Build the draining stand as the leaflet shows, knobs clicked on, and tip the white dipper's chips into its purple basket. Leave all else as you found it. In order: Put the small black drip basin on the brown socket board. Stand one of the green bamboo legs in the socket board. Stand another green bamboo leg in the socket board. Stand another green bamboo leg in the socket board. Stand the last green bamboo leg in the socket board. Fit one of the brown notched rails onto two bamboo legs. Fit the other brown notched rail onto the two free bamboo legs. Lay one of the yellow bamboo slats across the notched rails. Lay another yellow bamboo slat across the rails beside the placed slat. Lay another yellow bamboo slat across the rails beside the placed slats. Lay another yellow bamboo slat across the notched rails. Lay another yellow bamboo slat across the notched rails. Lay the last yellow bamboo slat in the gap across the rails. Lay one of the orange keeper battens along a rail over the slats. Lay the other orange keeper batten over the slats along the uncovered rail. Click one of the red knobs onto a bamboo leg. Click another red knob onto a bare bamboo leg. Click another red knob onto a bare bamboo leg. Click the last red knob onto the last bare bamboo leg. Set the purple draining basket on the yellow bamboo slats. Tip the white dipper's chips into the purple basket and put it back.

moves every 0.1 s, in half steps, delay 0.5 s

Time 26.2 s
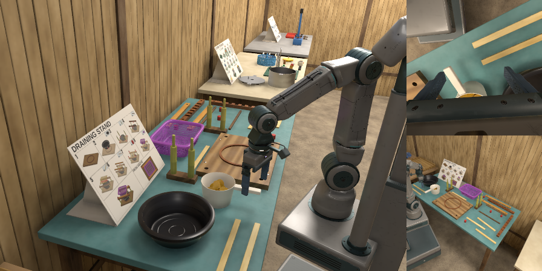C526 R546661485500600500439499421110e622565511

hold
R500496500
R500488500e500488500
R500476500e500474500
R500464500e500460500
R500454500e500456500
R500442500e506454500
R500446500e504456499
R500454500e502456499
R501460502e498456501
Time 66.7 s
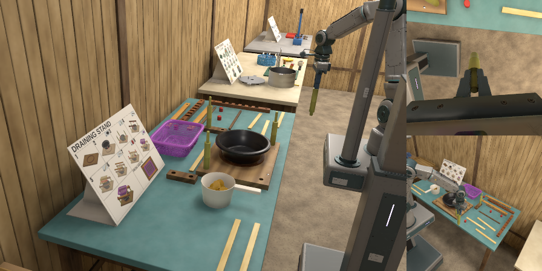C526 R635626652499600500510500599011e673527586

B566506587
R499500498 B565506585
B562506581
B558505573
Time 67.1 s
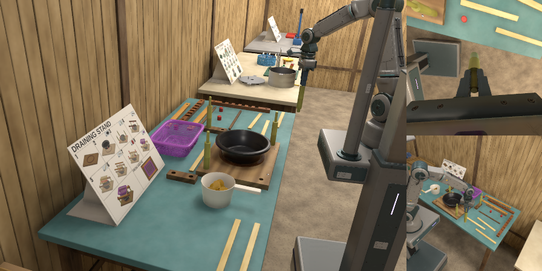C526 R618626663499600500492500600011e667527607

B551504564
B543504552
B534503540
R502498499 B523502526
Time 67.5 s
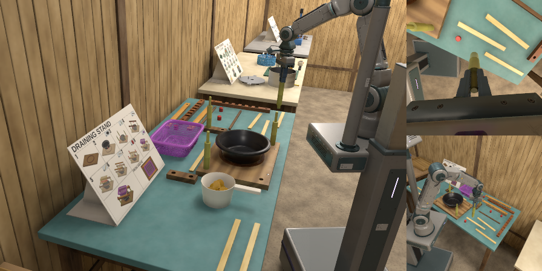C526 R594626672499600500468500595011e656527628

R501498502 B512502511
R504498502 B504502504
B502502508
B503502518
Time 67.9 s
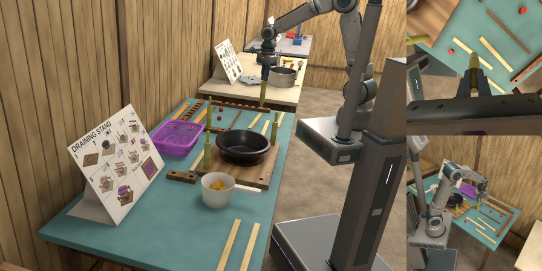C526 R575627674499600500452500588011e644527642

B506502529
R499500498 B509502537
B511502544
B513502550
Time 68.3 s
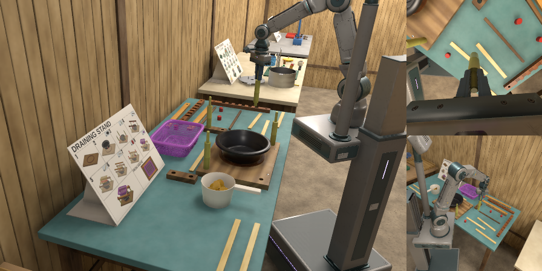C526 R571626676499600500449500586011e643527644

R499500498 B514502556
B515502562
B516503567
B518503573
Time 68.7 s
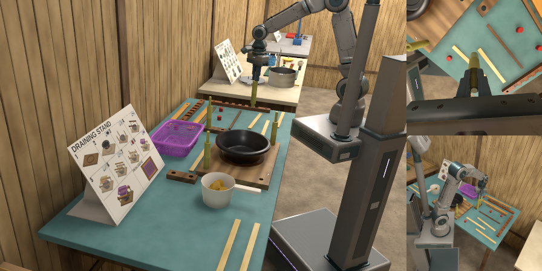C526 R564626669499600500442500581011e638527644

B519503577
B519503578
B520503581
B520503582
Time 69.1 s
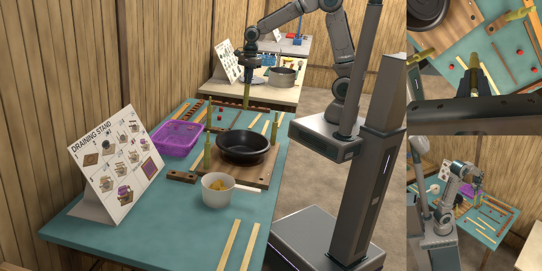C526 R553627654500600499429500570011e629527642

B520503582
B519503580
R502498499 B519503580
B519503578
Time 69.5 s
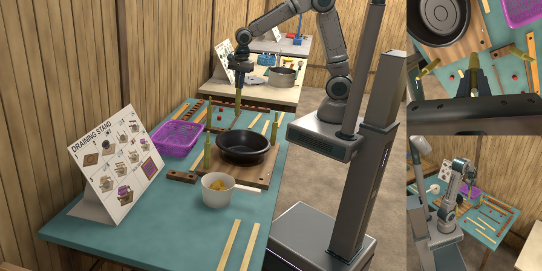C526 R541627632500600499414500552011e618527637

B518503575
B517503570
B515503566
B514503561
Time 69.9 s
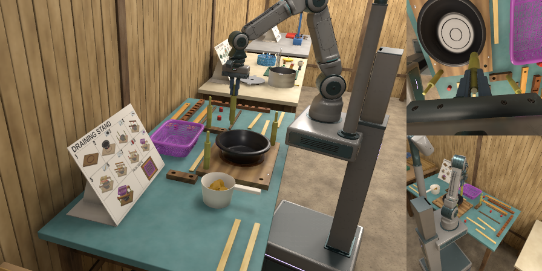C526 R535626605500600499404500529011e608527630

B513503555
R500500503 B511503548
B509502541
B508502534
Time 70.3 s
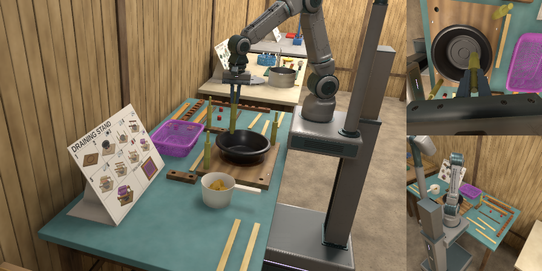C526 R536626581500600499400500507011e601527622

B506502527
B504502519
B502502510
R500498503
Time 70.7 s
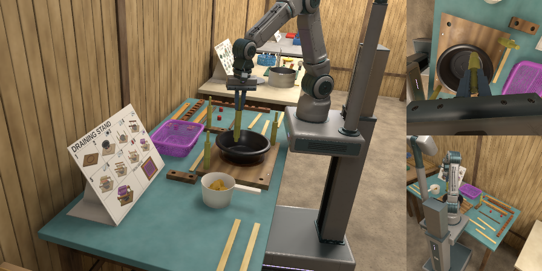C526 R539627565500600499400500491011e598527616

hold
hold
R500500500
hold
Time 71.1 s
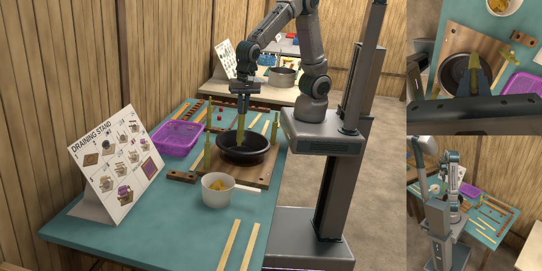C526 R541626558500600499401500485011e597527613

hold
hold
hold
hold
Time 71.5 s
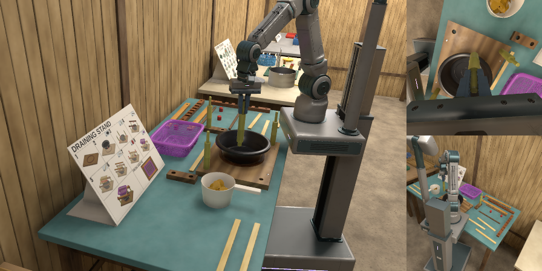C526 R541626558500600499401500484011e597527613

R513508491 B500500500
R530518482500498500500
R546532471500496500500
R556544464500496500500
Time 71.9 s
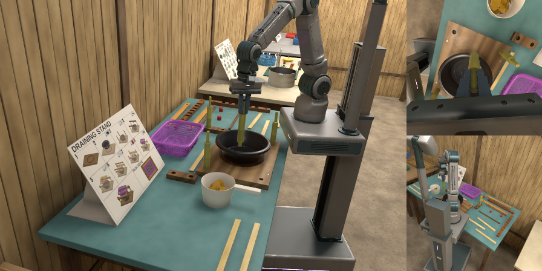C526 R541626558500600499401500484011e597527613

R559556462500496500500
R559564462500496500500
R555566465499496498500
R550562469499496498500
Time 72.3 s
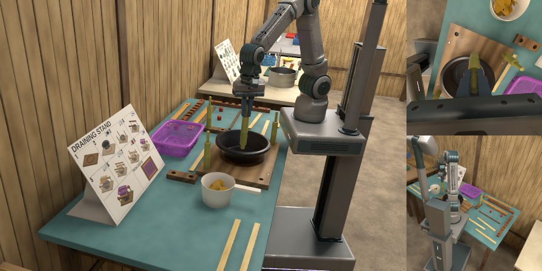C526 R547630555500600499401500483011e598527612

R538546477
R525530483498498501500
R512514492
R504506499
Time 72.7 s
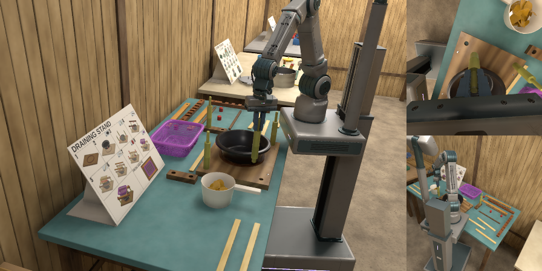C526 R559642547500600499402500480011e596529606

hold
hold
R498512501
R497524503
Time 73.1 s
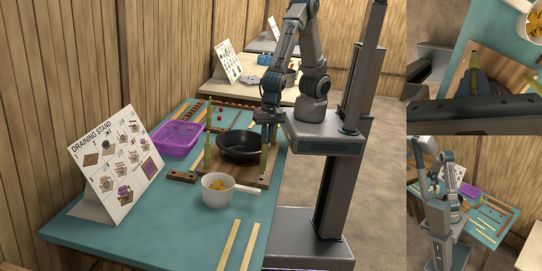C526 R564650543500600499402500478011e594531601

R498528501
R498524501
R500522500
R500524500
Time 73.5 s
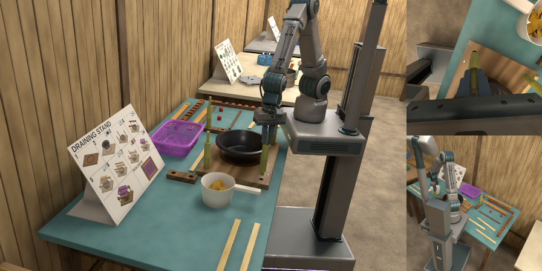C526 R564651543500600499402500479011e594532601

R500524500
R501522502
R501514502
R500504500
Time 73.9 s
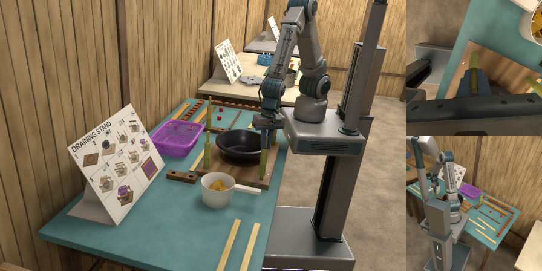C526 R564656544500600499402500479011e592534598

hold
hold
R500502500500500500519
hold
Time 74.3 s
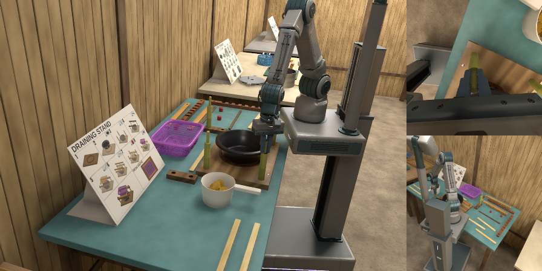C526 R564660544500600499402500479011e590535596

hold
hold
hold
hold
R500474500500500500504
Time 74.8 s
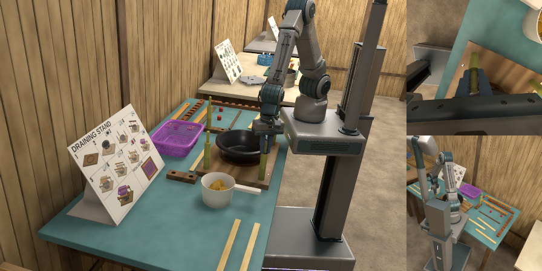C526 R564660544500600499402500479030e590535596

R497448503
R493416517
R485408540
R469432574
R456470608
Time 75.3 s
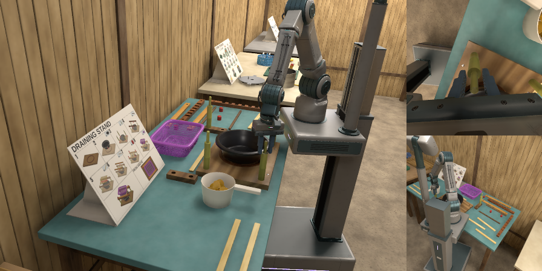C526 R564659544500600499402500479032e590535597

R446494624
R446498627
R449500627
R448500625
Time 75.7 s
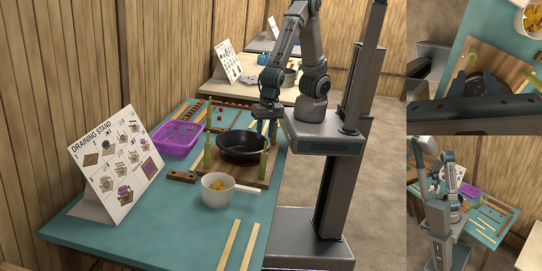C526 R561643551500600499402500478034e599528608

R446500627
R446500627
R446500627
R448500625
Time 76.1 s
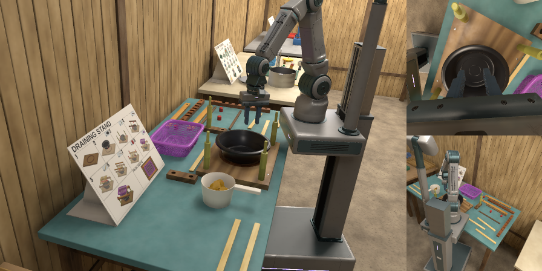C526 R550642577500600499402500479034e602525618

R448500625e475506538
R448500625
R446500627
R448500625
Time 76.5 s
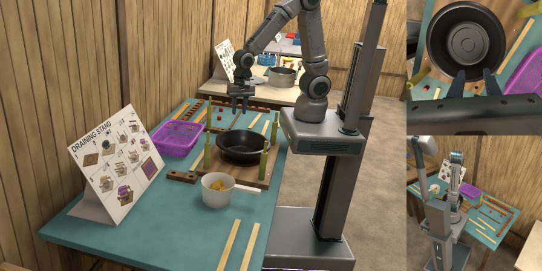C526 R539642602500600499402500479034e601525625

R448500625
R448500625503500500500
R449500621
R454500612
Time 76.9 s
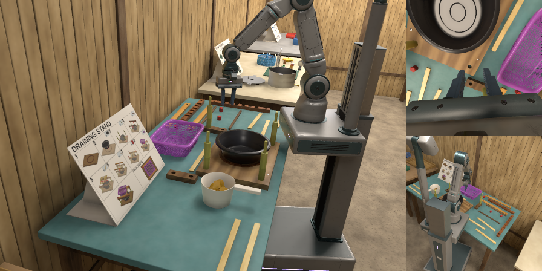C526 R528642628500600499402500479034e595526633

R464500587
R475500559
R487498527
hold
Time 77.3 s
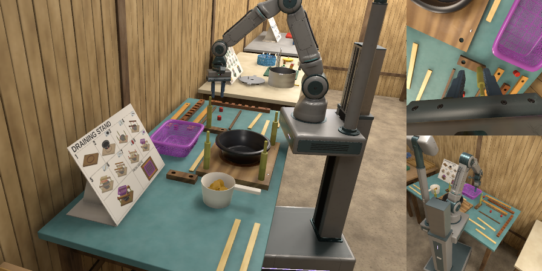C526 R517642653500600499402500478034e586531641

hold
hold
R502518499
R502536499
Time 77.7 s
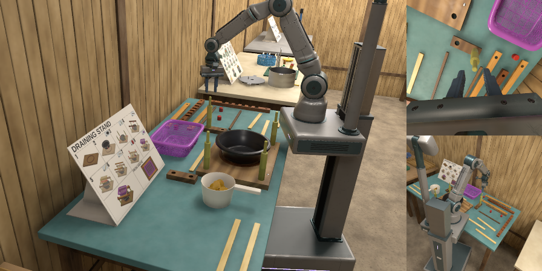C526 R511642667500600500402500478034e581534647

R502556499
R500564500
R500562500
R500550500
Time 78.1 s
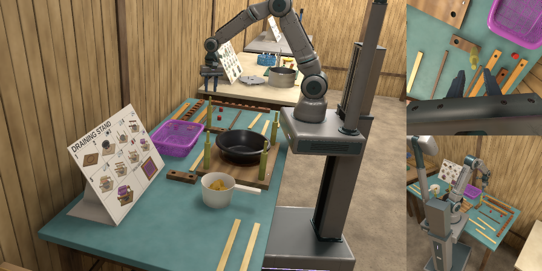C526 R511643667499600500402499478034e581534647

R502536499
R500524500e492510512
R500514500e496506511
Re500502506
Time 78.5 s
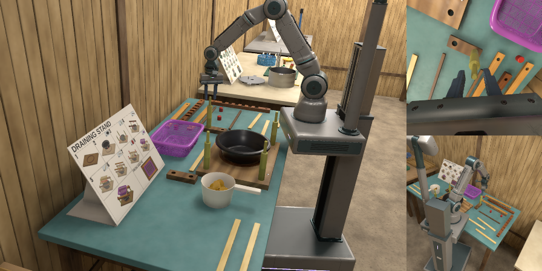C526 R511655667500600500402500479034e575538648

hold
hold
R500500500498500501466
hold
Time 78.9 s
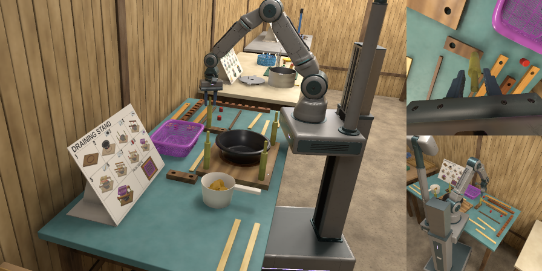C526 R511661667500600500402500479034e573541650

hold
hold
R500490500
R500474500
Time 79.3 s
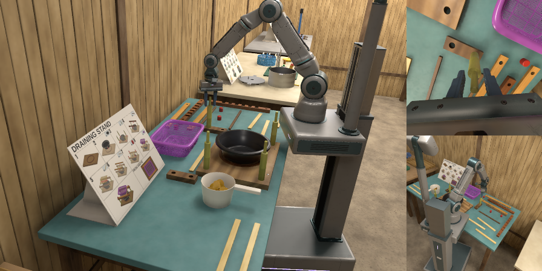C526 R511661667499600500402499479028e573541651

R508456488
R523442469
R543450446
R557472426
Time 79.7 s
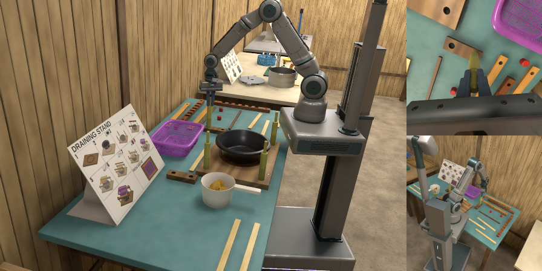C526 R511660667499600499402499479011e573541651

R568494414
R570500410
R562500422
R545500442
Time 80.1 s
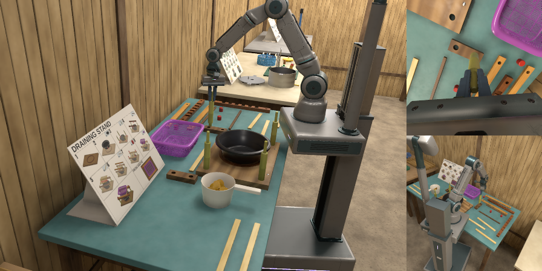C526 R516650661499600499402499479011e581534646

R526500466
R512500484
hold
hold
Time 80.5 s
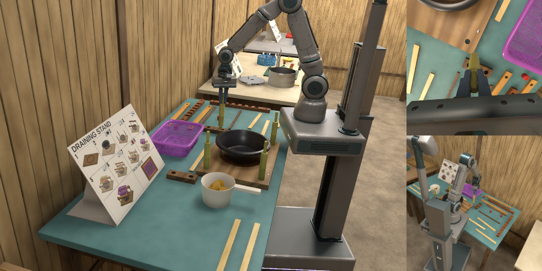C526 R529650644499600500402499479011e591528638

R498500501
hold
R498502501
R500514500
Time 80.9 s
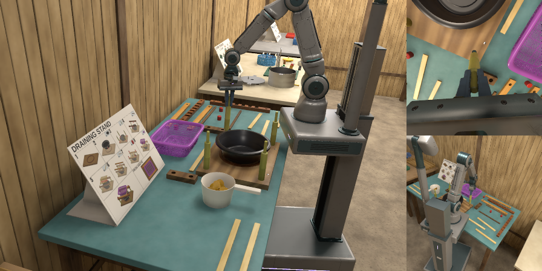C526 R533650639499600499402499478011e594527636

R499526498
R500528497
R502524499499500498500
R500522500
R500524500
R500526500
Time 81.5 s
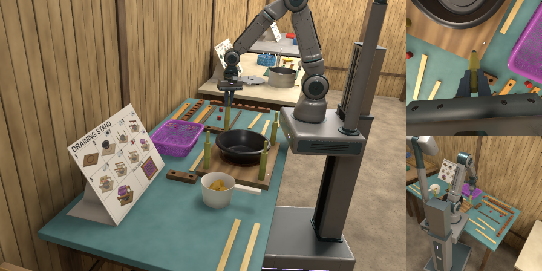C526 R533652639499600499402499479011e592528636

R500522500
R500514500
hold
hold
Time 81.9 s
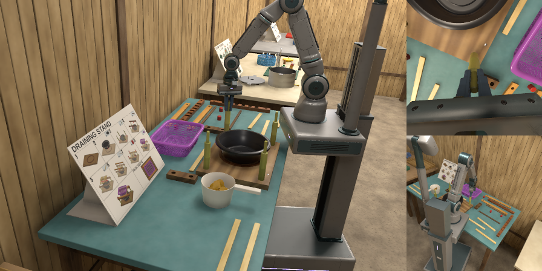C526 R533657639500600499402500479011e587530637

R500502500500500500519
hold
hold
hold
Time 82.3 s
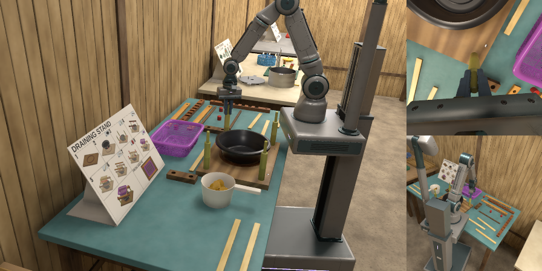C526 R533660639500600499402500479011e585531637

hold
hold
R500474500500500500522
R500448503
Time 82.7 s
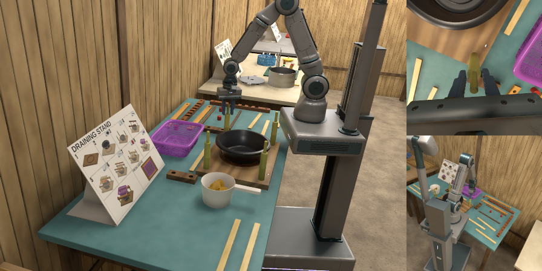C526 R533661639500600499402500479030e585531637

R495420512
R487414530500504500500
R470442560500510500500
R457486588500516500500
R448520601500516500500
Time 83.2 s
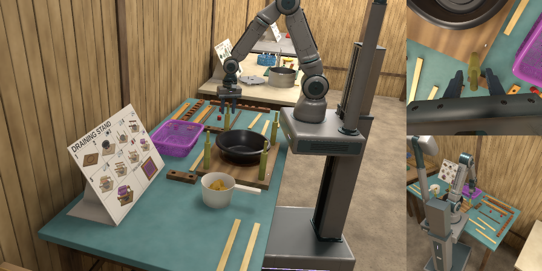C526 R533656639500600499402500479052e589529637

R448530604500516500500
R451532602500516500500
R451534602501518502500e441542554
R449536603501518502500e445546556
